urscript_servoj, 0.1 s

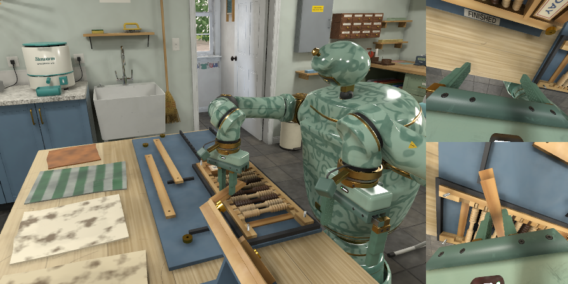R joints 109 6 -82 81 -129 123 0, 514 22 970, 1 -1 -100, 55 -84 1, 23. L joints 126 76 -87 115 163 -143 98, 415 378 1040, 0 0 -100, 0 -100 0, 110. Torso joints 221. Base. Camera 803 748 1420, -30 -88 -37, -94 33 -1
servoj([1.8983, 0.1056, -1.4353, 1.4224, -2.2570, 2.1510, -0.0003]) # right
rq_move(202) # right
servoj([2.2031, 1.3270, -1.5134, 2.0084, 2.8426, -2.4920, 1.7142]) # left
rq_move(0) # left
set_torso([0.221])
set_base([0.000, 0.000, 0.0000])

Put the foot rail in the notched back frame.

servoj([1.8773, 0.0574, -1.4018, 1.4613, -2.2840, 2.1817, 0.2171]) # right
rq_move(225) # right
set_base([0.000, 0.000, -0.0001])
